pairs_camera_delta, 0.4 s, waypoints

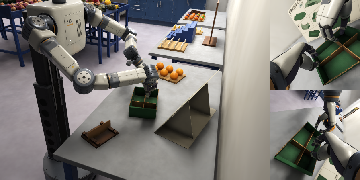R 73 28 1283, 1 84 54, 9 -54 84, 18, tips 15 30 124, 24 63 125, 6 63 125, -10 40 66, -22 39 59. L 74 -35 1395, 2 86 50, -96 -13 25, 18, tips 15 -30 124, 23 -63 125, 6 -63 125, -10 -41 66, -22 -39 59. Base. Camera 1624, 4 -87 -50

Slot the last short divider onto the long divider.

R: position x=-118 y=+33 z=-104 rotation rx=-0.7 ry=-24.5 rz=-13.1 grip=+1 thumb thumb_x=+0 thumb_y=+0 thumb_z=+0 index index_x=+0 index_y=+0 index_z=+0 middle middle_x=+0 middle_y=+1 middle_z=+0 ring ring_x=+0 ring_y=+0 ring_z=+0 little little_x=+0 little_y=+0 little_z=-1 | L: position x=+19 y=-97 z=+92 rotation rx=-0.3 ry=+19.2 rz=+14.2 grip=+1 thumb thumb_x=+0 thumb_y=+0 thumb_z=+0 index index_x=+0 index_y=+0 index_z=+0 middle middle_x=+0 middle_y=+0 middle_z=+0 ring ring_x=+0 ring_y=+0 ring_z=+0 little little_x=+0 little_y=+0 little_z=+0 | base forward=+0 left=+0 turn_left=+0.0
